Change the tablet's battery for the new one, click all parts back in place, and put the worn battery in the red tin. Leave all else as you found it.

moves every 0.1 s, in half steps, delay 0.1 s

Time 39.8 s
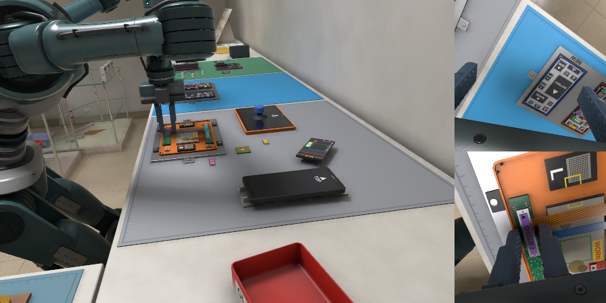C525 R458576452500600500599500512016e486509383 L449527515500600499454501589110e395490564

hold
hold
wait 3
R502492501
R504484502
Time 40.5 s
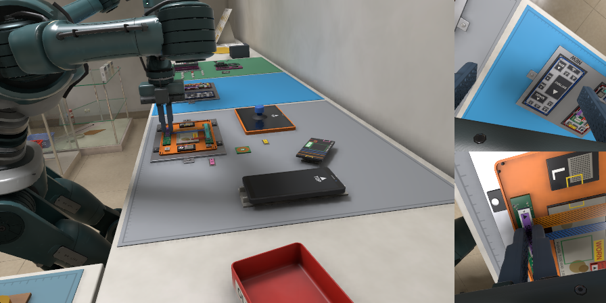C525 R458576452499600500599501512007e486509383 L449527515500600499454501589110e395490564

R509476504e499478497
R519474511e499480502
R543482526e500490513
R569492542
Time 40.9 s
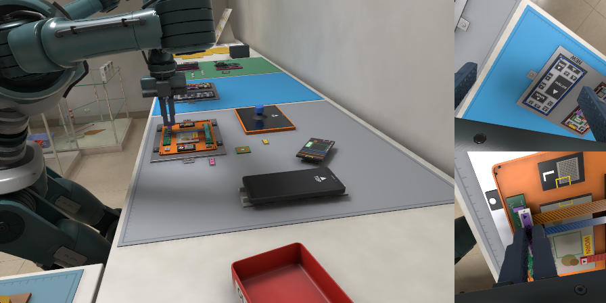C525 R461571453500600500599500512007e486506383 L449527515500600499454501589110e395490564

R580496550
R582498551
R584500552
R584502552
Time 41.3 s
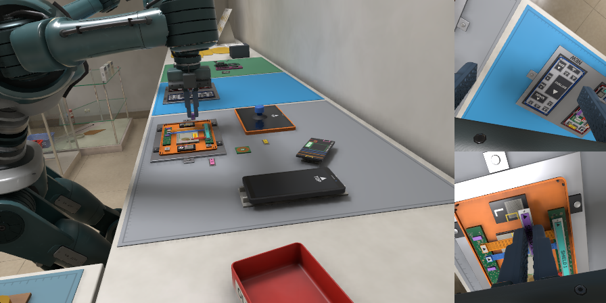C525 R477570463499600499599501512008e487506389 L449527515500600499454501589110e395490564

R582508551
R575516548
R549530531
R524538515e500516515
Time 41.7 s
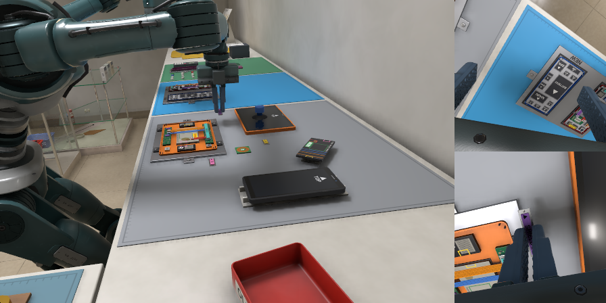C525 R493571472499600499599501511007e487508400 L449527515500600499454501589110e395490564

R508536506503500499500e500510509
R502526501
R500516500
R500510500
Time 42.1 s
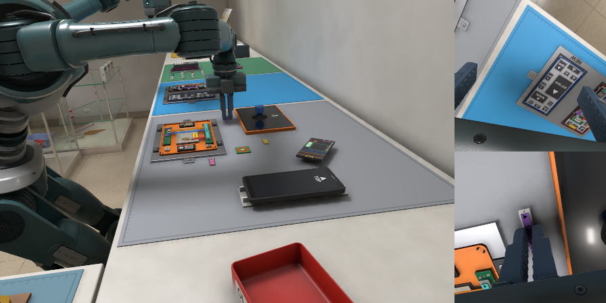C525 R498579475500600500599500512007e487511402 L449527515500600499454501589110e395490564

hold
R500502500
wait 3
R500500500500500500514
hold
